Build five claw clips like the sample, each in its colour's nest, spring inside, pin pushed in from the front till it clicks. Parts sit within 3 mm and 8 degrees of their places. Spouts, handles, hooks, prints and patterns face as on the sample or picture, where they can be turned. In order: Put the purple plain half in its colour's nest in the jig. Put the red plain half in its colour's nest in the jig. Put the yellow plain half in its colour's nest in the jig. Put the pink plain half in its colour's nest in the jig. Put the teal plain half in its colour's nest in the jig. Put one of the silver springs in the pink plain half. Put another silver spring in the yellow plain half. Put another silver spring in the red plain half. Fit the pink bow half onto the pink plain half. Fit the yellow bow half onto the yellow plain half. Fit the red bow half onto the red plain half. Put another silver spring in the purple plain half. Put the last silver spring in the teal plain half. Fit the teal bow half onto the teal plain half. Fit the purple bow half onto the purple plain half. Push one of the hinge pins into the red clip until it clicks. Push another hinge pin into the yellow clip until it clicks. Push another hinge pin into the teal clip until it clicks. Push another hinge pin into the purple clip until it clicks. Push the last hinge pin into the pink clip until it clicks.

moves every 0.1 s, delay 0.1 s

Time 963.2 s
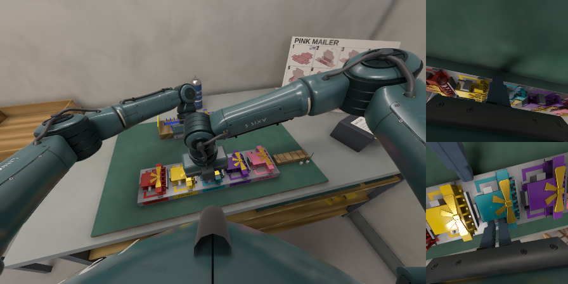C546 R499611315507599508597491523008e565532312 L485613336512586450597500524000e429560308 E500546

R497501512
hold
hold
R498501509
R499501506
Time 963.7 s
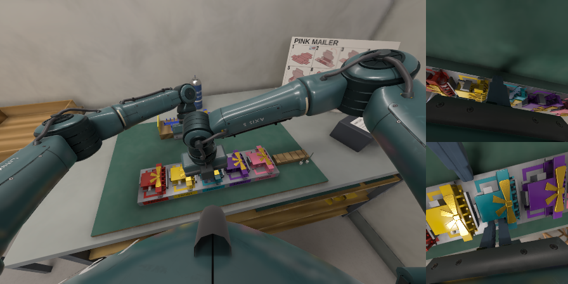C546 R499611315508599507597491523008e565532313 L485613336512586450597500524000e429560308 E500546

R500501503
R500501501502500501510
R499501500502500500505
R499501499501500500500
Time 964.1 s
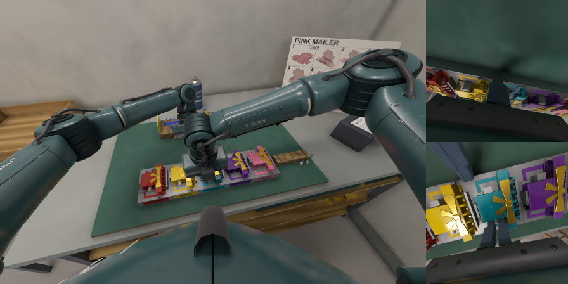C546 R499611314507599509597491523015e566532312 L486613336512585450597500524000e429560308 E500546

R499501498 L500512497
R500501496
R501500493
R502499491
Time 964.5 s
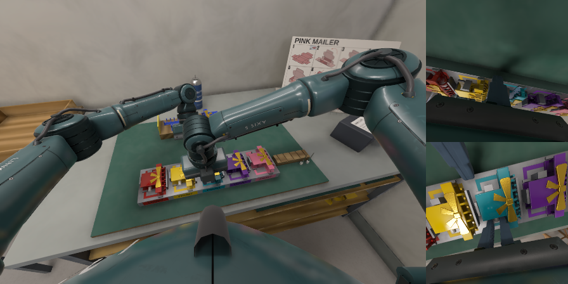C546 R499611313507599510597491523013e565532312 L486613336512585450597500524000e429560308 E500546

R502497490
R502495490 L500511497
R501489494e500488498 L500507498
R501483498e504487498 L499502500
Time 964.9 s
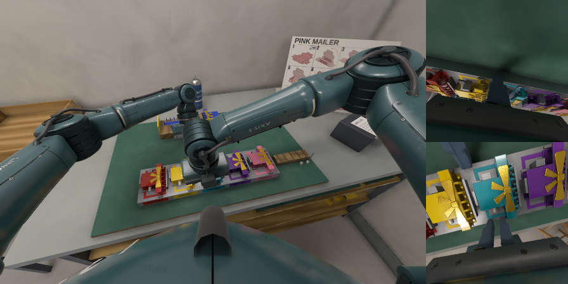C546 R499609308507599510597491523013e566531312 L485613336512585450597500524000e429560308 E500546

R505482501501500500500e507488497 L498496505
R512484503502500501500 L499491510
R523490506504500502500 L507488511501500499500
R534497510507499503500 L516490510502500499500
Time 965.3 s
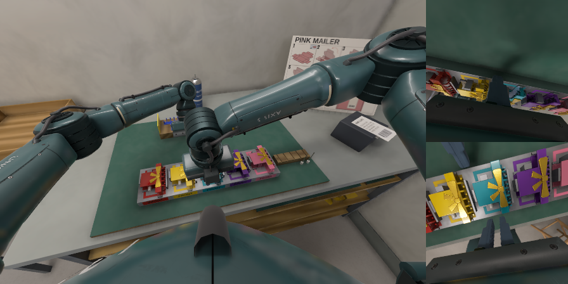C546 R503601309506599513597492523013e573524309 L485610338512586450597500524000e432557308 E500546

R545501513509499503500 L525493509502500499500
R552500514510499504500 L532496508502500498500
R555500515511499504500 L534500506503500498500
R555500515511500504500e561503464 L531503503503499498500
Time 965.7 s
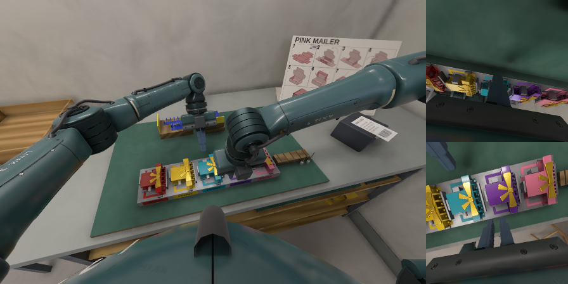C546 R520601314501597524597494523013e591523304 L495608341514586452597497524000e440556310 E500546

R555499515511500504500e558505456 L524504500502499498500
R555499514511499504500e557511447 L517505497
R555499514511499504500e554517439 L509504498
R555500515511499504500
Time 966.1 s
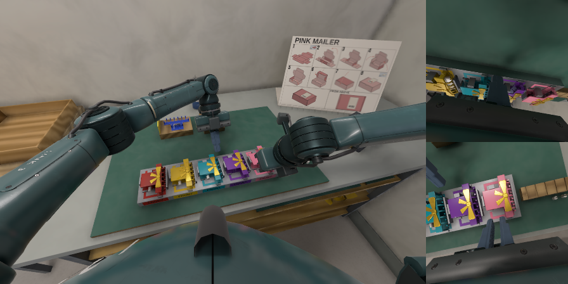C546 R544601320494591540597496523013e618527284 L506609342516588454597495524000e448556310 E500546

R555505515511500504500
R555512514511500504500
R549522513510500503500
R541529511509500503500
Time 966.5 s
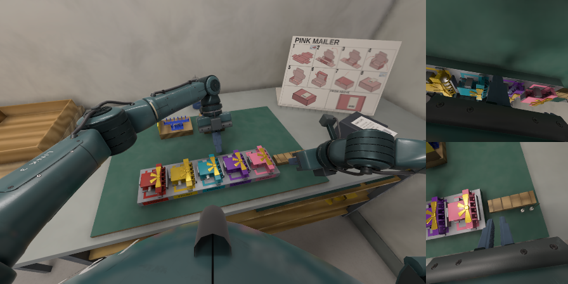C546 R568603327487583555597499524013e634537255 L506610342516588455597494524000e449557310 E500546

R529525507506500502500
R518517503503500501500
R508508502 L500500499
R503504501501500500500
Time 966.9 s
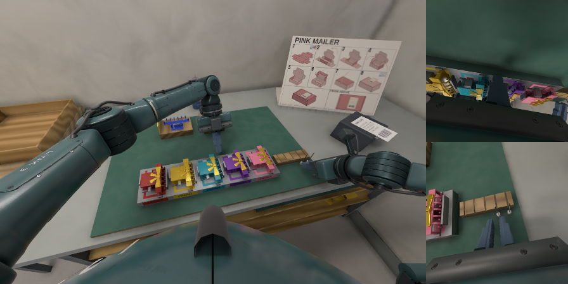C546 R581613330485577562597500524013e637542245 L506610342516588455597494524000e449557310 E500546

hold
hold
R499500500
hold
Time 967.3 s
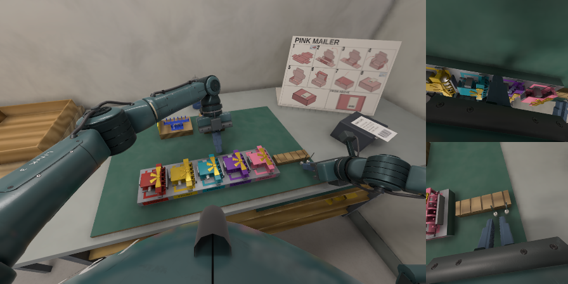C546 R582614330485576563597500524013e637542245 L506610342516588455597494524000e448557310 E500546

hold
R499502503499500499500
R499503505
R499504507
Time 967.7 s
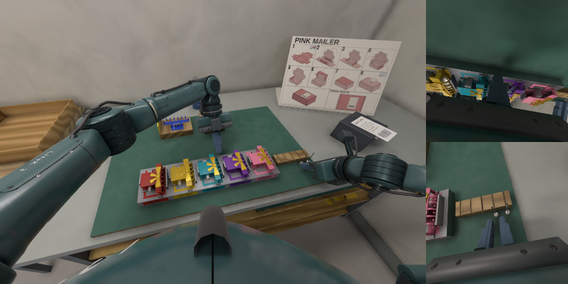C546 R582614331485577562597499524013e636542247 L506610342516588455597495524000e449557310 E500546

R498504508e498503510 Le500500500
R498504508e498504509
R498503507e498503507
R499501506
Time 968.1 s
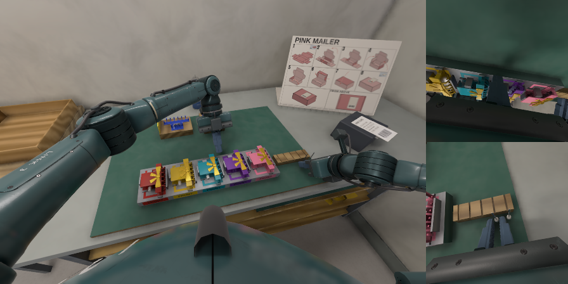C546 R581616334485577562597499524013e636542250 L506610342516588455597495524000e448557310 E500546

R500501503
R500501502
hold
hold
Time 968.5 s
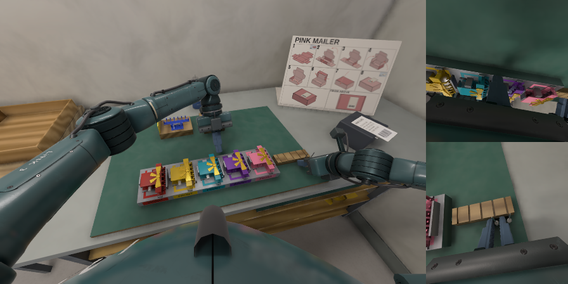C546 R581616336485577562597499524013e635543252 L506609342516588455597494524000e448557310 E500546

R500500500500500500487
hold
hold
hold
hold
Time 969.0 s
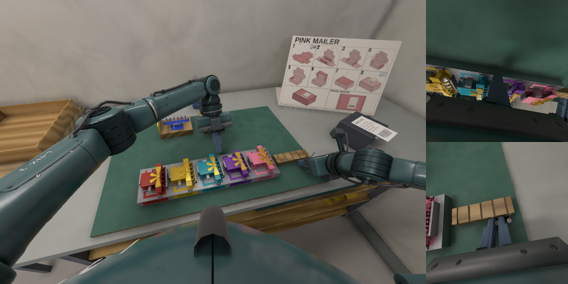C546 R581616336485577562597499524008e635543252 L506609342516588455597495524000e448557310 E500546

hold
hold
hold
R499500499
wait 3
R500499498499500500500
R500498496498500500500
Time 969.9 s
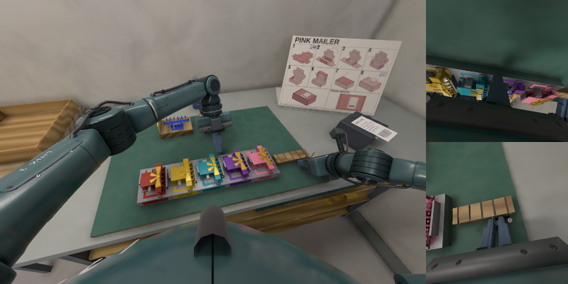C546 R581616335485577562597499524008e635543252 L506609342516588455597495524000e448557310 E500546

R499498494493500499500
R498498491488500498500
R497499489482500496500
R497500488477500494500
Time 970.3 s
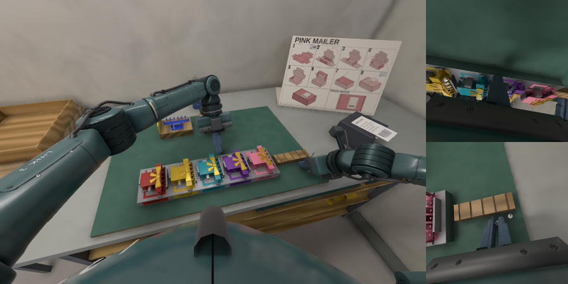C546 R580615332487585551597500524008e635541254 L506609342516588455597495524000e448557310 E500546

R497501488473500493500
R497501487470501492500
R497501487468501492500
R498502489466500492500e472490550
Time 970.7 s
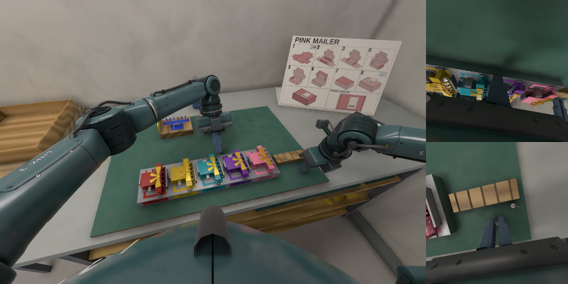C546 R579616327497599512597499524008e628537271 L506609342516588455597495524000e448557310 E500546

R498503489464500491500
R498502490464500491500
R498502491466500492500
R498500493470501493500
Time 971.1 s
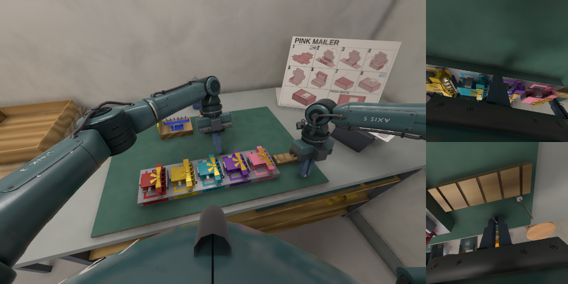C546 R578617323509594466597500524008e617537287 L506610342516588455597495524000e449557310 E500546

R499500496479501494500
R500500498487500496510
R500500499494500498506
hold
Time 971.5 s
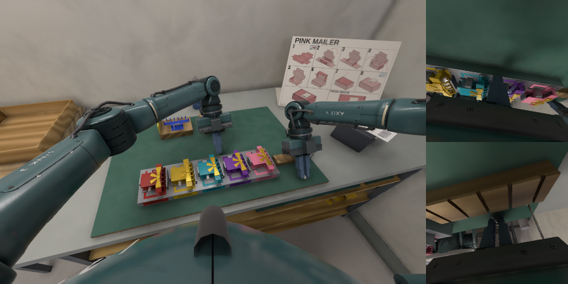C546 R577617321515576437597500524013e604542298 L506610342516588455597495524000e449557309 E500546

hold
R501500500501500500500
R501500499505500501500
R501499499511500503500
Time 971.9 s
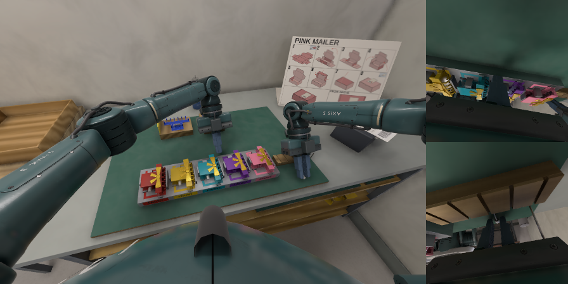C546 R577617321516576436597500524014e605542298 L506610342516588455597494524000e449557309 E500546

R502498498518500505500 L500500500
R501499497525500506500
R501500496529500507500
R500500497529500507500
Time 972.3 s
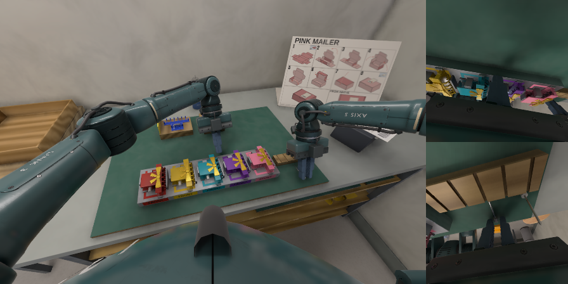C546 R578617320510592463597500524014e619537284 L506610342516588455597494524000e449557309 E500546

R500500498525500507500
R499501498520500505500
R500501499513500503500
R500501499506500502500
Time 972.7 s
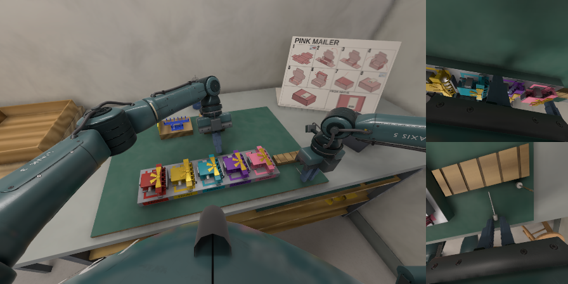C546 R578617319501600497597500524014e628538270 L506610342516588455597494524000e449557310 E500546

hold
R500501500
hold
hold
